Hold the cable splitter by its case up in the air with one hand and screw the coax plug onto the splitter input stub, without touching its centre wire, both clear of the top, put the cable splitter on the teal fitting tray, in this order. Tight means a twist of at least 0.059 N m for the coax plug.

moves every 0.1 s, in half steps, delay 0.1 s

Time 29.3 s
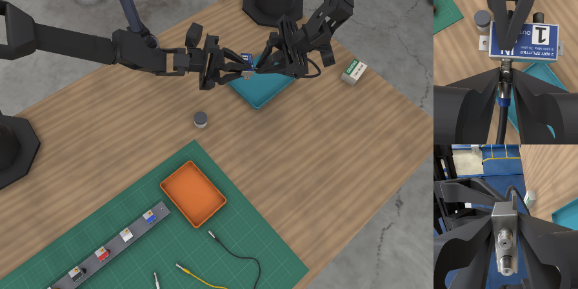C566 R526637363599512509488599495017 L531639360441581495490499600010

R500466500587510501500
R500466500622514506500
R502466501634514505500
R502466501636514506500
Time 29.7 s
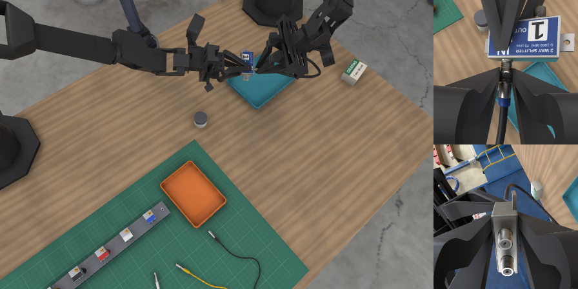C566 R526637362599512509485591539017 L531639360442581495490499600010

R502466501638514506500
R501466502638514506500
R501468502638514506500
R501466502636514508500 L492476498
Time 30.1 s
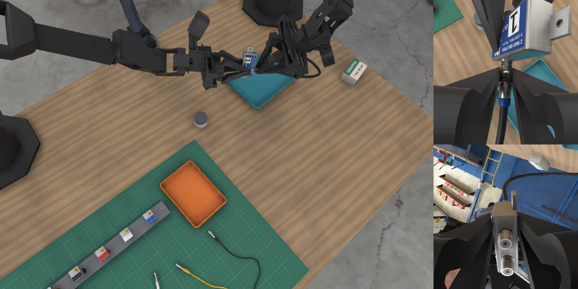C566 R526636362599512509488528595017 L531639360442581495490499600010

R501466504636514508500 L498480499495500503500
R501466504638514508500 L501482498
R501466504638514506500
R500466506638514506500
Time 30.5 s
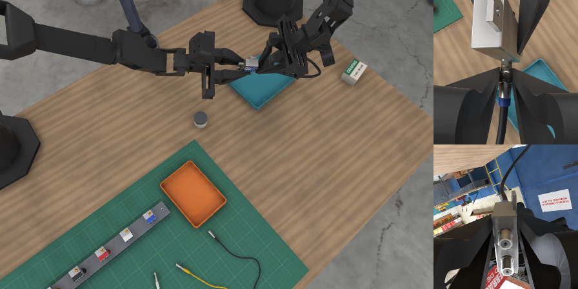C566 R526636362599512508498455589017 L531639360442581495490499600010

R500466506638514506500
R500466506636514506500
R500466506638514506500
R500466506638512506500
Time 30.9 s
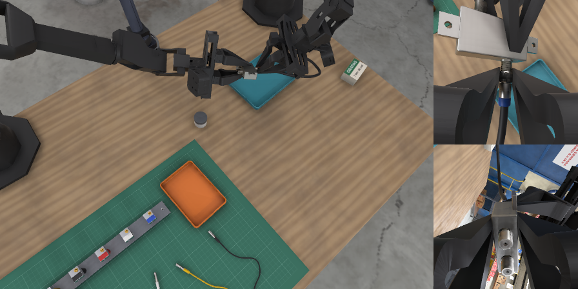C566 R526636362599512508509406533017 L531639360441581495490499600010

R500466506638512506500
R500464506636512506500
R500464506634514505500
R500464506634514505500
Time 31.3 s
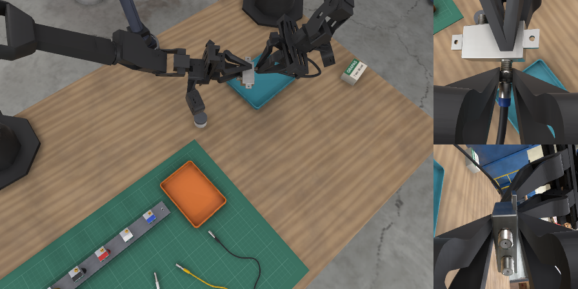C566 R526637362599513508515411457017 L532639360441581495490499600010

R500464506636514506500
R501464504639514505500
R501464504637514504500
R501464504637514504500
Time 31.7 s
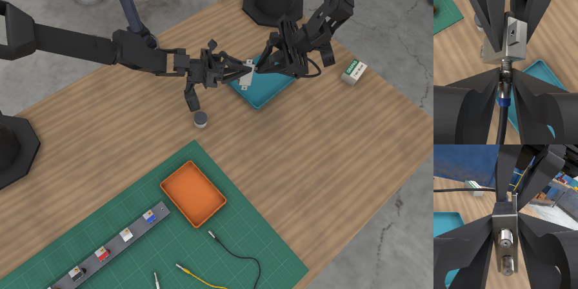C566 R526637362599513509512466407017 L531639360441581495490499600010

R501464504629514504500
R501464502594510501500
hold
R501464502523502494500
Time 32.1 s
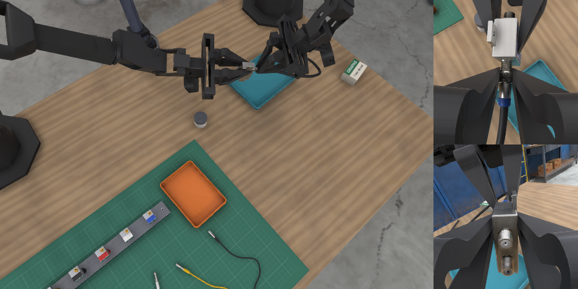C566 R526637362599513509506523403017 L531639360441581495490499600010

hold
hold
L500486500496500499514
hold
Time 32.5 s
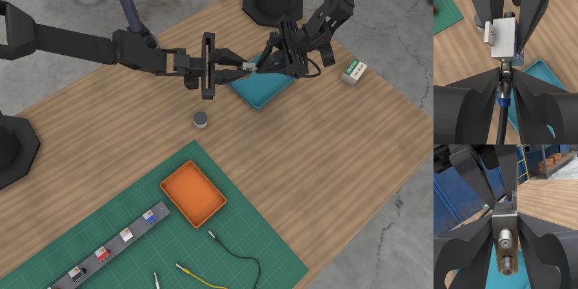C566 R526637362599513509505525403017 L531639360441581495490499600017

hold
L498484499496500501500
R501466502494500492500
R501464502457494489500
R501464502415490485500 L499482498
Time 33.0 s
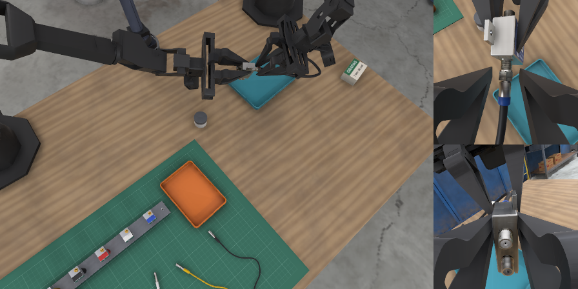C566 R526637362599513509506523403017 L532639360441581495490499600024

R499464502382486481500
R499464502366484480500
R499464502360484478500
R499464502360484480500
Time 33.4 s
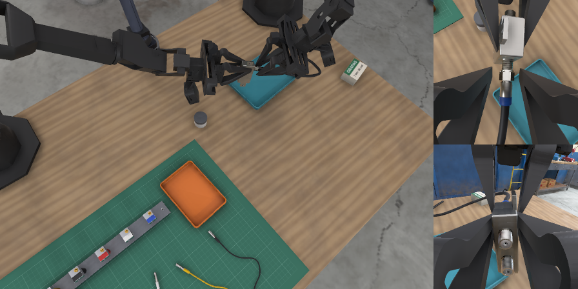C566 R526637362599513509513460409017 L532639360441581495490499600024

R499464502360484480500
R499464502360484480500
R499464502360484480500
R499464502360484480500
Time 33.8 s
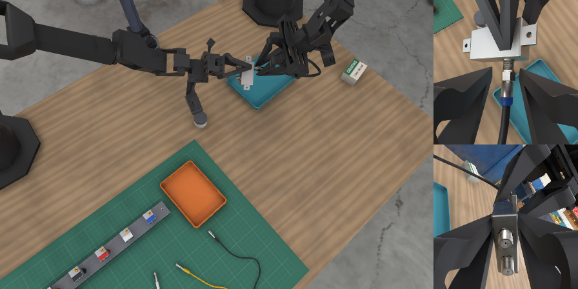C566 R526637362599513509515407467017 L532639360441581495490499600024

R499464502362484481500
R499464504362484479500
R499464504362484481500
R499464504360484480500
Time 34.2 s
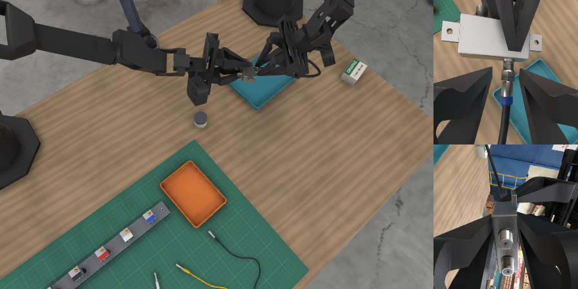C566 R526637362599512509507411545017 L532639360441581495490499600024

R501464504360484480500
R501464504362484481500
R501464504362484479500
R501464504362484479500
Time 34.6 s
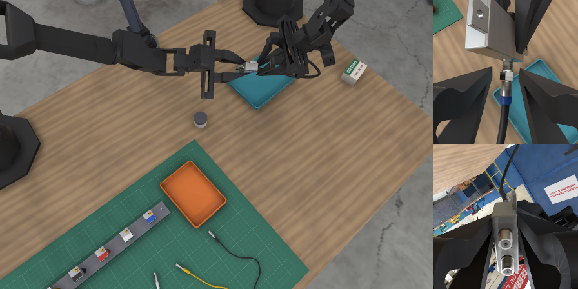C566 R526637362599513509496470595017 L532639360441581495491499600024

R501464504362484479500
R499464504360484480500
R499466504360484480500
R501466504362484481500
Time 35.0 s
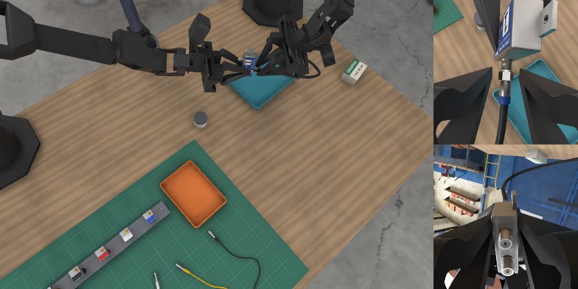C566 R526637362599512509486548587017 L532639360441581495491499600024

R501466504362484481500
R501466502362484481500
R501466502362484481500
R501466502370484481500
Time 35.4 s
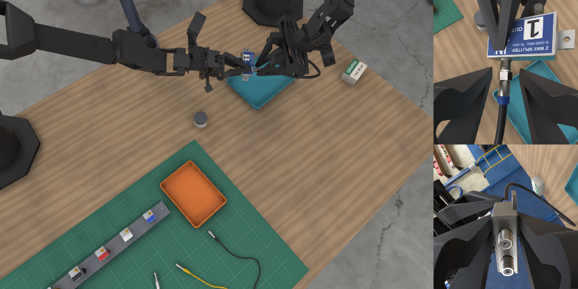C566 R526637362599512509486596525017 L532639360441581495491499600024

R501466502407488484500
R501466502447494488500
hold
hold
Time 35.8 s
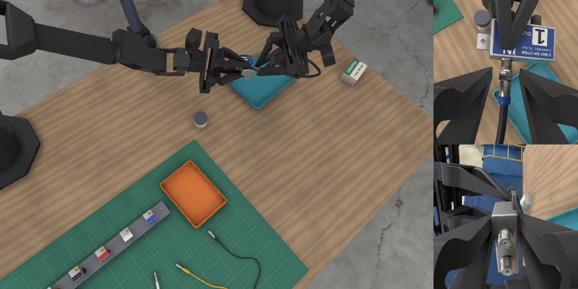C566 R526637362599512509490596474017 L532639360441581495491499600024

hold
hold
L499482498495500503476
hold
hold
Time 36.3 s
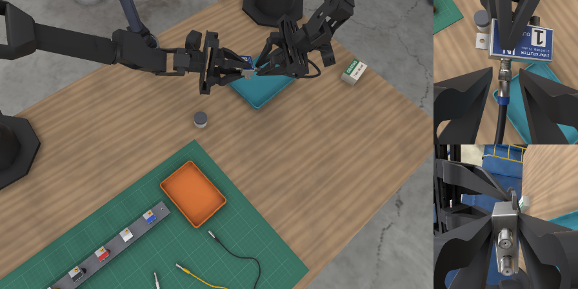C566 R526637362599513509490596473017 L532639360441581495490499600016

L498484499496500501500
R502466501510500495500
R500464500547504497500
R500464500590510500500
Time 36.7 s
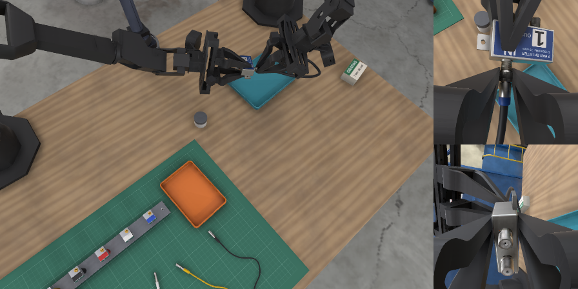C566 R526637363599512509490596475017 L531639360441581495491499600010

R500464500622514504500
R500464500636514506500
R500464500642516508500
R500466500644516508500
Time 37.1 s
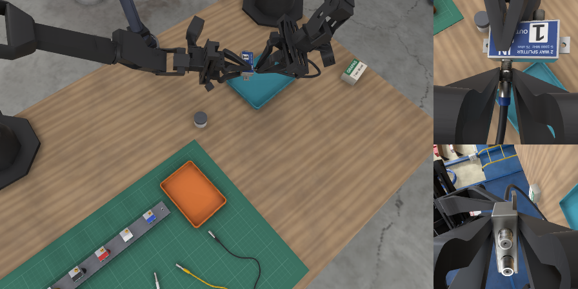C566 R526636363599512509485591538017 L531639360441581495491499600010

R500466500644516508500
R500466500644516508500
R500466500646516507500
R499466502646516507500
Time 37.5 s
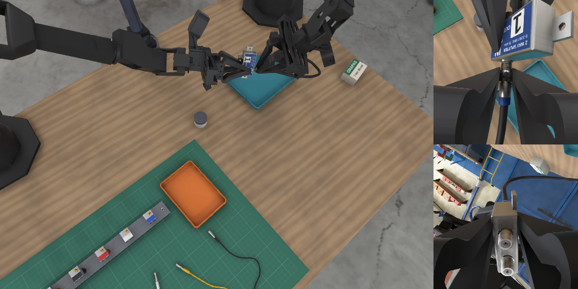C566 R526636362599512509488536592017 L531639360441581495491499600010

R499466502646514507500
R499466502644514508500
R499466504642514508500
R499466504640514507500
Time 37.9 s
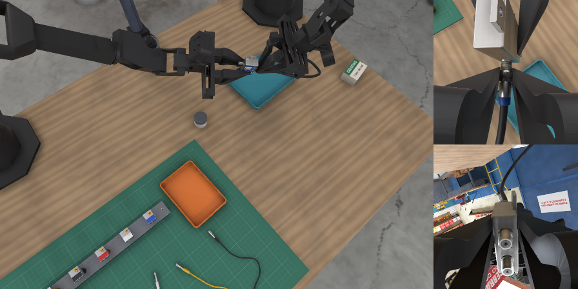C566 R526636362599512509498456590017 L531639360441581495491499600010

R499466504642514508500
R499466504642514508500
R499466504643514506500
R500464506643514506500
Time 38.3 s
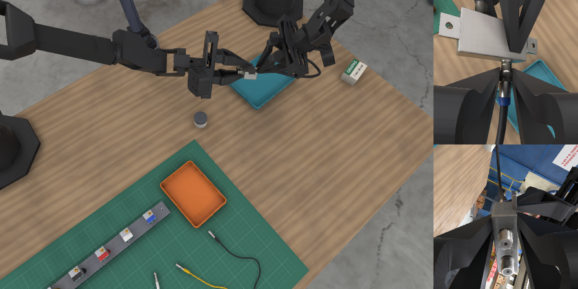C566 R526637362599512508509406532017 L531639360441581495491499600010

R501464504643514506500
R501464504641514505500
R501462504641514505500
R501462504641514505500
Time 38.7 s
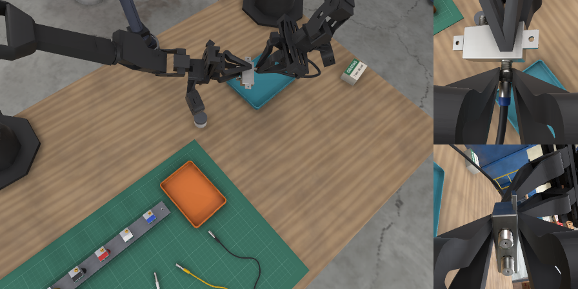C566 R526637362599513508515413454017 L531639360441580495490499600010

R501462504643514506500
R499462504643514506500
R499462504643516506500
R499462504634514505500
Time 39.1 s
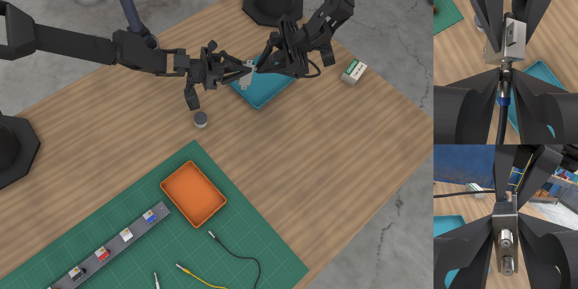C566 R526637362599513509512473404017 L531639360441580495490499600010

R499462504598510501500
hold
R499462502523502494500
hold
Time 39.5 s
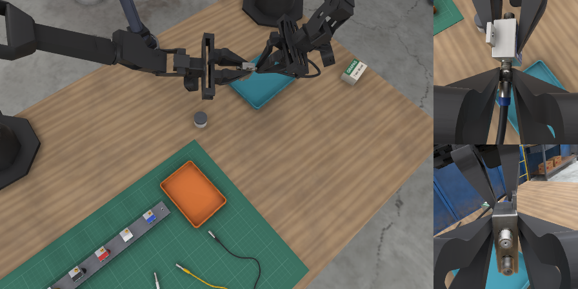C566 R526637362599513509506523403017 L531639360441580495490499600010

hold
L501484498496500501514
hold
hold
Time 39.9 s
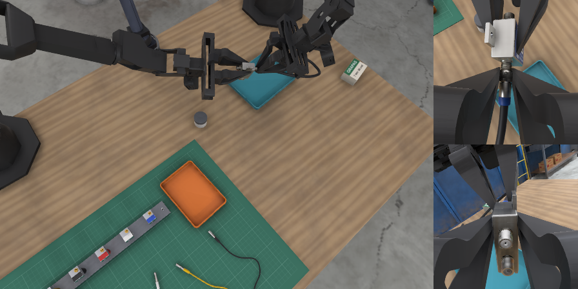C566 R526637362599513509506525403017 L531639360441580495490499600018

hold
R499462502494500492500
R499462502458496487500
R499462502415490485500
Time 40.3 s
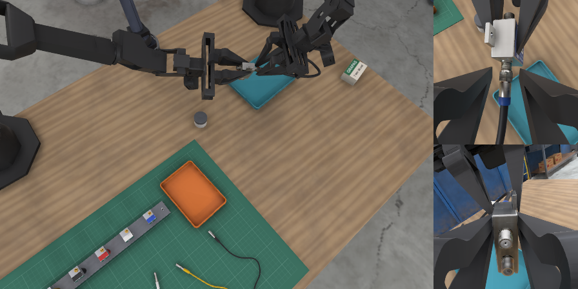C566 R526637362599513509506523403017 L531639360441580495490499600024

R499460502382486481500
R499462502366484480500
R499462502362484479500
R501462502360484480500
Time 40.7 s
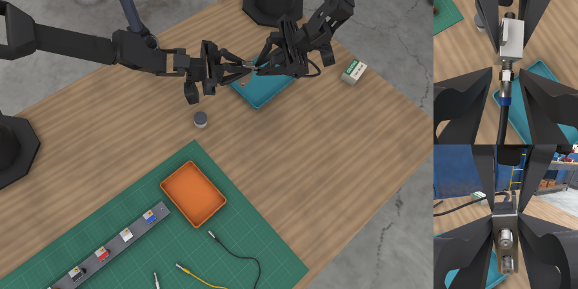C566 R526637362599513509512469406017 L531639360441580495490499600024

R501462502360484480500
R501462502360484480500
R501462504362484479500
R501462504362484479500
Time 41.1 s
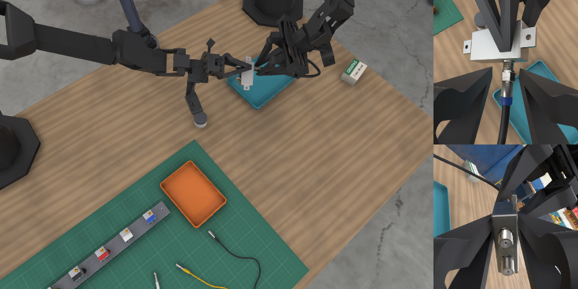C566 R526637362599513509515410458017 L531639360441580495490499600024

R501462504362484479500
R501462502360484478500
R501462502360484478500
R501462502360484478500
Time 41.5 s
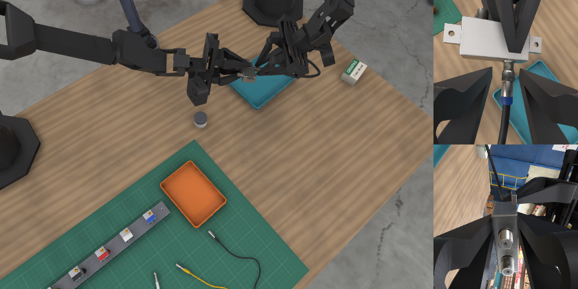C566 R526637362599513509509407535017 L531639360441580495490499600024

R501462502360484478500
R502462501360484478500
R502462501360484478500
R502462501360486480500
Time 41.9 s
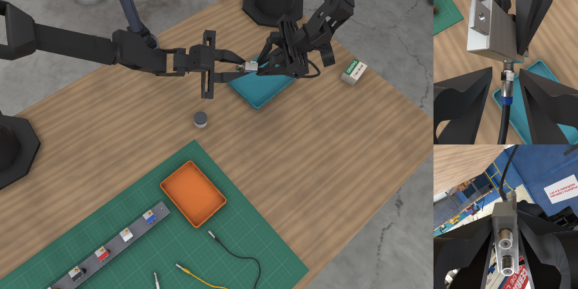C566 R526637362599512509495470595017 L531639360441580495490499600024

R502464501360486480500
R502462501362486479500
R503462503362484479500
R503462503362484479500
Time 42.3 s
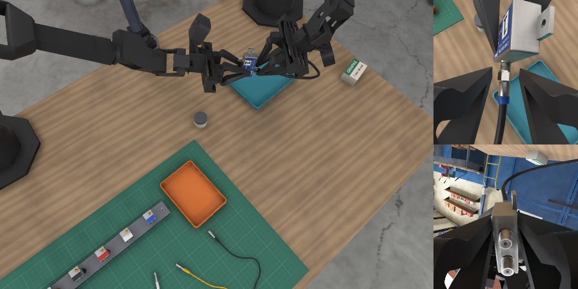C566 R526637362599513509486547587017 L531639360441580495490499600024

R501462502360484478500
R501464502360484478500
R501464502360484478500
R499464502368486481500
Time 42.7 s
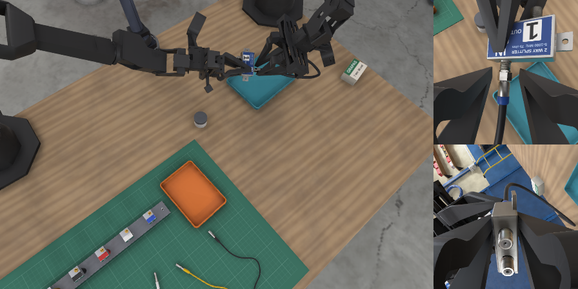C566 R526637362599512509486596525017 L531639360441580495490499600024

R499466502405490484500
hold
hold
hold
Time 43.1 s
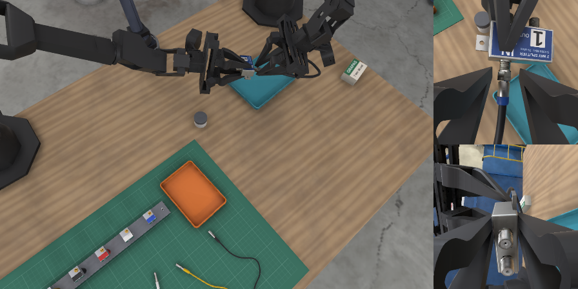C566 R526637362599512509491596474017 L531639360441580495490499600024

hold
R499466502500500494500 L501484498496500501476
hold
hold
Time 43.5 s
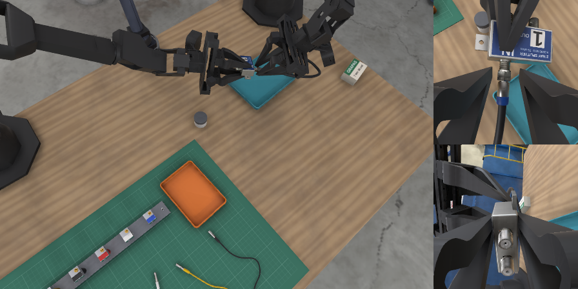C566 R526637362599512509491596473017 L531639360441580495490499600018

hold
hold
hold
R500466500510500495500
R500466500547504497500
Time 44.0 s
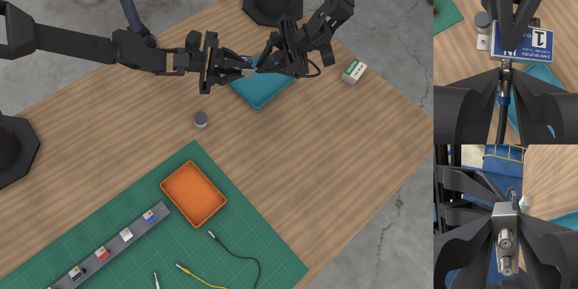C566 R526637363599512509491596473017 L531639360441580495490499600010

R500466500589510502500
R500466500622514506500
R500466500638514506500
R502466501644516508500
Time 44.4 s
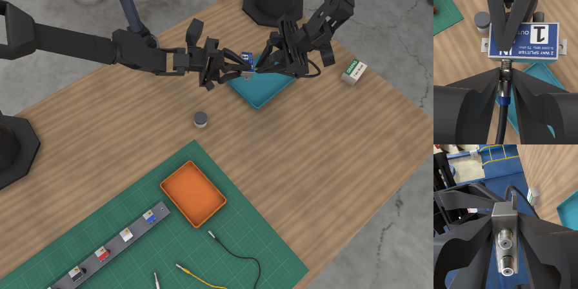C566 R526636363599512509487597518017 L531639360441580495490499600010

R502468499644516508500
R502468501644516508500
R502468501644514508500
R501468502646514509500
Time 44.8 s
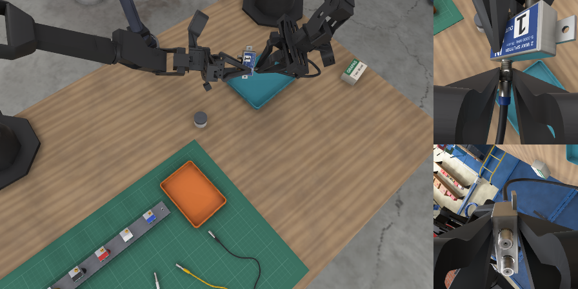C566 R526636362599512509487545589017 L531639360441580495490499600010

R501470502644514508500
R501470502644514508500
R501468502642514508500
R501468504644514508500
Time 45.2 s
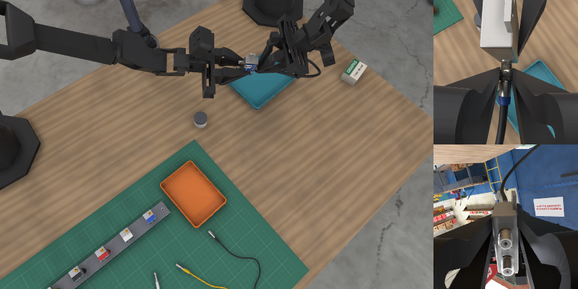C566 R526636362599512509496466594017 L531639360441580495490499600010

R501468504642514508500
R501468504642514508500
R501468504642514508500
R501466504642514508500 L499484498
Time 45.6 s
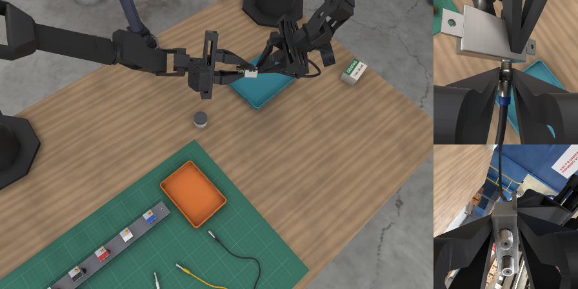C566 R526636362599512509507409542017 L531639360441580495490499600010

R501466504644514508500
R501466504644514506500
R501466504643514506500
R501464504643514506500
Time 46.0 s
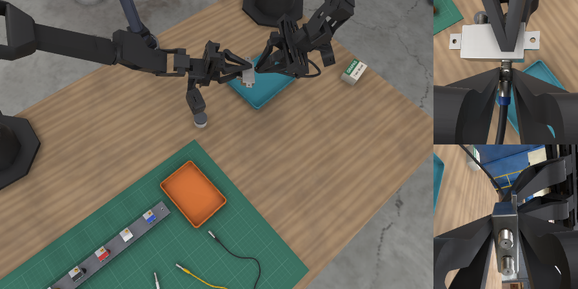C566 R526637362599512509514405472017 L531639360441580495490499600010

R501466504641514505500
R501466504641514505500
R501466504641514505500
R501464504641516505500
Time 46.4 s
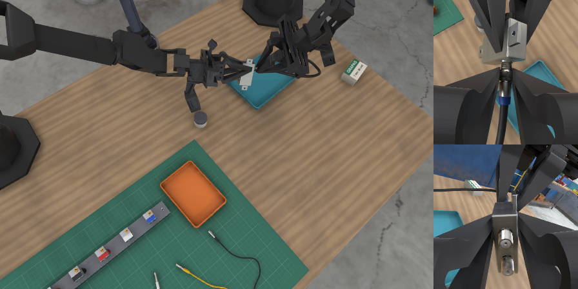C566 R526637362599513509513464408017 L531639360440580495490499600010

R501464502634514505500
R501464502599510503500
R501464502557506498500
hold
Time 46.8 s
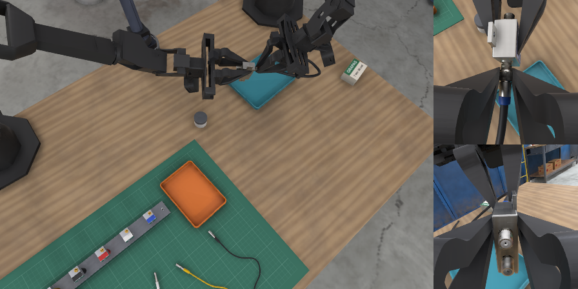C566 R526637362599513509506523403017 L531639360440580495490499600010

hold
L501484498496500501514
hold
hold
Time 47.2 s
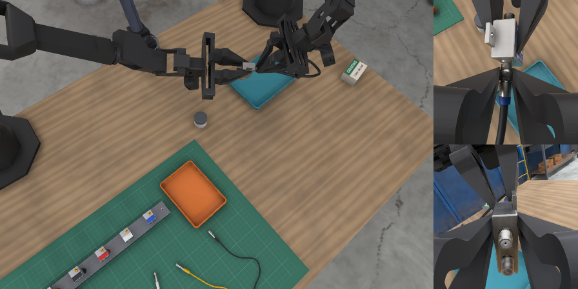C566 R526637362599513509506524403017 L531639360440580495490499600019

hold
R501464502496500493500
R501464502460496488500
R501462502415490485500
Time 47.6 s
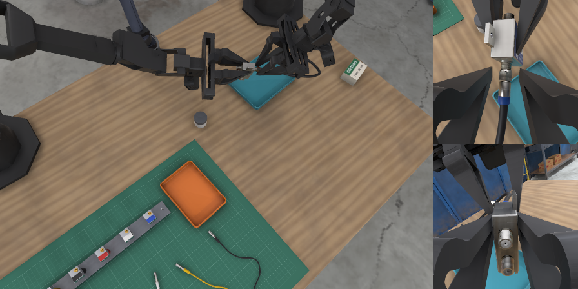C566 R526637362599513509506519402017 L531639360440580495490499600024

R501462502382486481500 L500482500
R501462502366484480500
R501462502362484479500
R499464502360484480500
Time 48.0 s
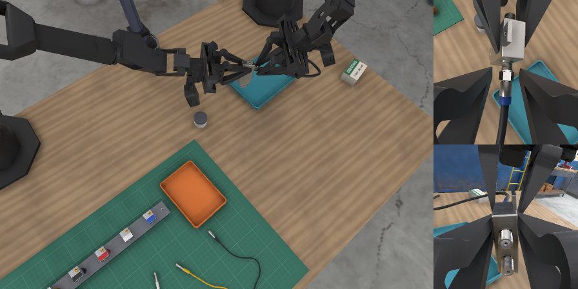C566 R526637362599512509514451414017 L531639360440580495490499600024

R499464502360484480500
R499464502360484480500
R499464502362484481500
R499466502362484481500
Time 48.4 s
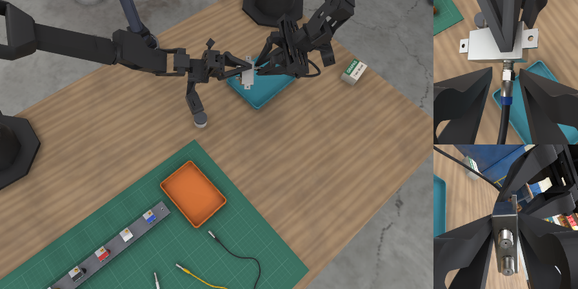C566 R526637362599512509514404477017 L531639360440580495490499600024

R501466502362484481500
R501466502362484481500
R501464504362484481500
R501464504362484481500
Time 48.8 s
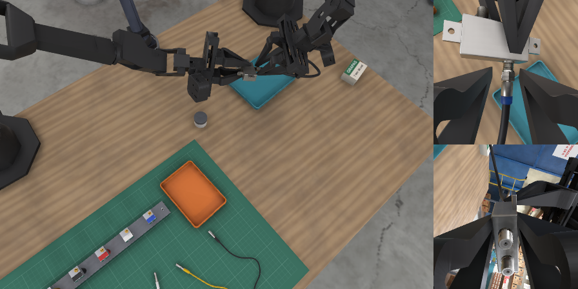C566 R526637362599513509506416554017 L531639360440580495490499600024

R501464504362484481500
R501462504360484478500
R501462504360484478500
R501462504360484478500
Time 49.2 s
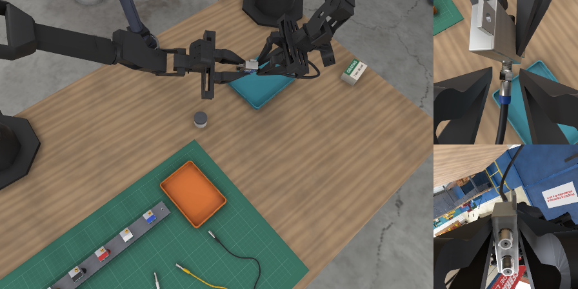C566 R526637362599513509496470595017 L531639360440580495490499600024

R499464504360484480500
R499464504362484481500
R499466502362484481500
R499466502362484481500
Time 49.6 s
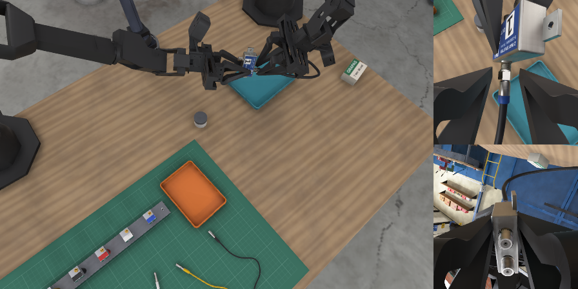C566 R526637362599513509486556582017 L531639360440580495490499600024

R501464502362484481500
R501464502360484480500
R501464504362484481500
R501464504370484481500
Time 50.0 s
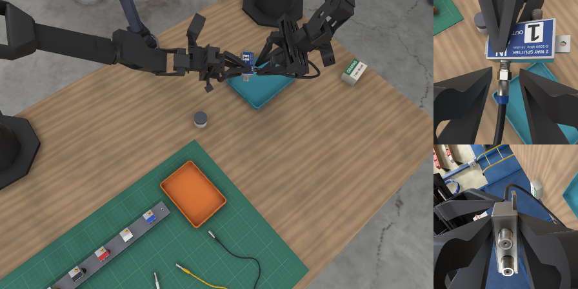C566 R526637362599513509486598515017 L531639360440580495490499600024

R501464504407488484500
hold
R501464504482498490500
hold
